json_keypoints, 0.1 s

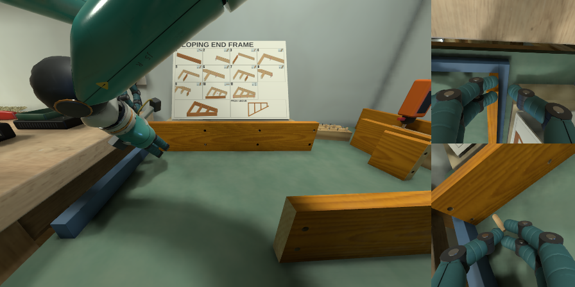R 560 164 53, 70 -7 -71, -43 -84 -34, 0, tips 0 -8 145, 12 9 147, -12 4 145. L 661 257 142, 6 -19 -98, 100 1 6, 13, tips 0 15 146, 12 -15 147, -12 -15 147. Base. Head 0 25. Camera 198 0 232, 91 0 -42, 0 -100 0
{"right": {"points": [476.0, 172.6, 137.9, 564.7, 172.8, 56.4, 556.2, 156.0, 49.5], "thumb": [0.0, -8.0, 144.6], "index": [11.5, 9.0, 147.2], "middle": [-11.5, 4.3, 145.1]}, "left": {"points": [654.4, 280.5, 259.5, 677.5, 257.2, 142.9, 644.9, 257.0, 141.1], "thumb": [0.0, 15.2, 145.7], "index": [11.5, -14.5, 146.7], "middle": [-11.5, -14.5, 146.7]}, "base": [0.0, 0.0, 0.000], "head": [0.000, 0.435]}

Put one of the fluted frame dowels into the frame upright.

{"right": {"points": [488.1, 174.1, 123.4, 577.1, 174.8, 42.3, 568.6, 158.1, 35.3], "thumb": [0.0, -4.3, 143.1], "index": [11.5, 3.4, 145.1], "middle": [-11.5, 3.7, 144.8]}, "left": {"points": [654.3, 280.6, 259.3, 677.5, 257.3, 142.7, 644.6, 257.0, 140.9], "thumb": [0.0, 15.4, 145.3], "index": [11.5, -14.9, 146.8], "middle": [-11.5, -14.9, 146.8]}, "base": [0.0, -0.1, 0.000]}
